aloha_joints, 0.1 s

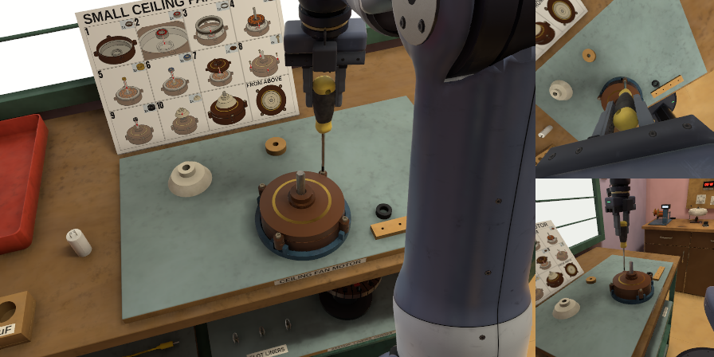R joints 21 24 78 0 78 -164, 477 -156 237, 1 0 -100, -59 -80 0, 33. Torso joints 436. Base. Camera 22 190 674, 61 -31 -73, -53 -84 -8
[0.359, 0.414, 1.355, -0.002, 1.364, -2.863, 0.30, 0.436, 0.000, 0.000, 0.000]

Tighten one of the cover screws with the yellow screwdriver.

[0.358, 0.418, 1.358, -0.002, 1.358, -2.868, 0.22, 0.436, 0.000, 0.000, 0.000]
